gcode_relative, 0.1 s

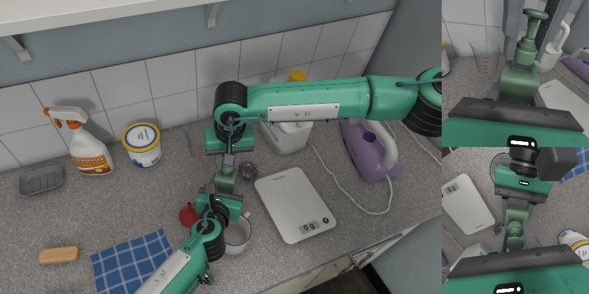R 648 137 1100, 1 -1 -100, 24 97 0, 33. L 647 135 1023, 79 -54 -30, -56 -83 1, 51. Camera 251 330 1717, 57 -25 -78, -37 -93 3

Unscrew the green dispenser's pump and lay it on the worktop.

T1 G91 G1 X0.0 Y0.1 Z14.0 A0.0 B0.0 C0.0 S23.1
T2 G91 G1 X0.0 Y0.0 Z0.0 A0.0 B0.0 C0.0 S40.7
